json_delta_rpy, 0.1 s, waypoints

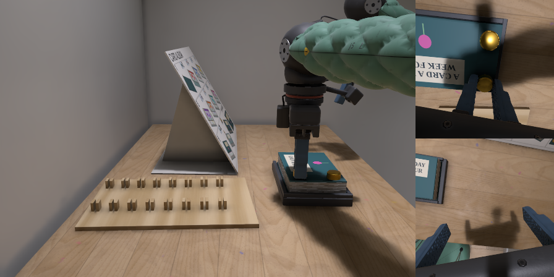R 505 -281 963, 34 -3 -94, 34 -93 15, 110. L 609 -5 862, 0 0 -100, 13 99 0, 22. Base. Camera 732 635 1092, 6 -96 -26, -100 -6 -1

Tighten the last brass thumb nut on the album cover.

{"right": {"position": {"x": 0.0, "y": -0.4, "z": -0.1}}, "left": {"position": {"x": -0.1, "y": 2.0, "z": 0.0}, "rotation": {"roll": -0.2, "pitch": 0.1, "yaw": -51.3}, "grip": 0.00}, "base": {"forward": 0.0, "left": 0.4, "turn_left": 0.0}}
